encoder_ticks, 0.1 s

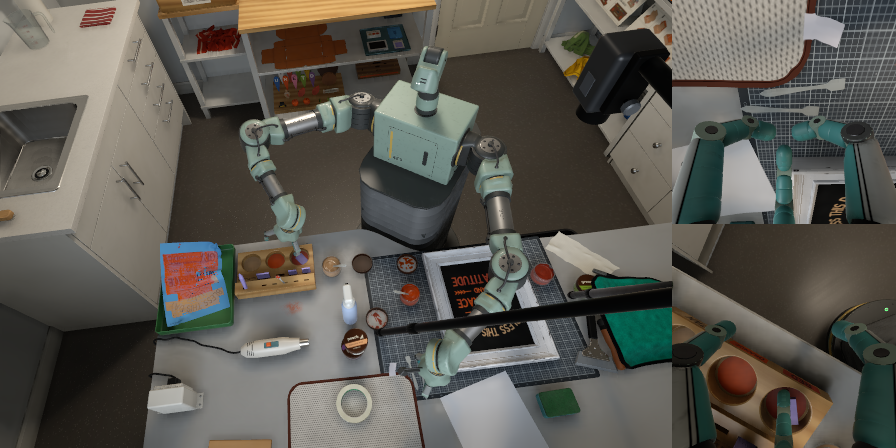R joints 99 41 -117 107 -127 105 85, 459 -296 45, -8 -33 -94, -60 77 -22, 118, tips 0 -67 147, 58 34 147, -58 33 146. L joints 88 34 -100 52 -113 95 -125, 632 344 35, 0 0 -100, -39 -92 0, 21, tips 0 18 133, 16 -9 132, -16 -9 132. Torso joints 265. Base. Camera 945 308 1280, -43 -33 -84, -52 85 -7
3179,2515,714,3263,603,3248,3015,118,0,-67,147,58,34,147,-58,33,146,3045,2438,909,2641,760,3134,631,21,0,18,133,16,-9,132,-16,-9,132,265,0,0,2048

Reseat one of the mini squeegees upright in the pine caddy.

3178,2511,715,3257,605,3248,3014,119,0,-67,146,58,33,146,-58,33,146,3045,2438,909,2640,761,3134,630,21,0,18,133,16,-9,132,-17,-9,132,265,0,0,2048
